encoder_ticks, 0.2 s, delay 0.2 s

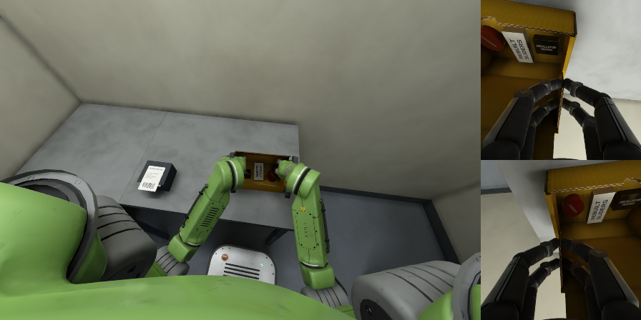R joints -19 -33 43 113 138 101 76, 476 -108 142, 64 3 -77, 0 100 3, 0, tips 19 -8 147, 18 6 146, -18 7 147, -18 -7 146. L joints -28 -30 38 116 125 108 87, 461 99 141, 64 7 -76, -15 99 -4, 0, tips 18 9 146, 18 -5 145, -18 -9 147, -18 5 147. Torso joints 765. Base. Head 10 58. Camera 98 12 748, 52 9 -85, 17 -98 0
1829,1671,2535,3333,3618,3200,2910,0,19,-8,147,18,6,146,-18,7,147,-18,-7,146,1731,1702,2484,3363,3465,3271,3036,0,18,9,146,18,-5,145,-18,-9,147,-18,5,147,765,0,0,2048,2163,2707

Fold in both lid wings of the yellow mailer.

1769,1584,2271,3427,3640,2616,3281,0,19,6,140,18,-10,138,-18,-10,138,-18,8,139,1593,1624,2244,3427,3348,2824,3486,0,18,-3,141,18,7,139,-18,8,139,-18,-10,139,765,0,0,2048,2161,2707
